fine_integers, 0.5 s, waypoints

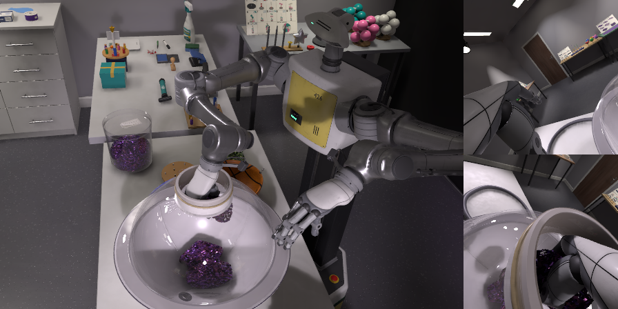R 635 135 336, -26 -5 -96, 95 16 -26, 10, tips 15 32 135, 26 59 136, 7 57 135, -11 53 132. L 597 434 506, 38 0 -93, -93 0 -38, 104, tips 9 10 133, 25 -112 135, 6 -113 135, -11 -113 131. Base. Camera 1102 822 1204, -49 -62 -62, -81 59 5
63518,13490,33565,-19088,-22584,3050,997,1537,3152,13475,2552,5863,13631,658,5675,13495,-1143,5349,13185,59654,43433,50645,-20095,20098,-3924,10370,876,993,13308,2489,-11245,13485,649,-11259,13531,-1136,-11316,13132,0,0,0

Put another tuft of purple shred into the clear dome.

63490,13271,33549,-19092,-22580,3063,0,1637,3607,13378,2483,5530,13531,655,5739,13499,-1133,5160,13109,59638,43428,50650,-20091,20098,-3918,10370,877,993,13308,2492,-11245,13485,650,-11259,13531,-1138,-11316,13132,7,-2,2
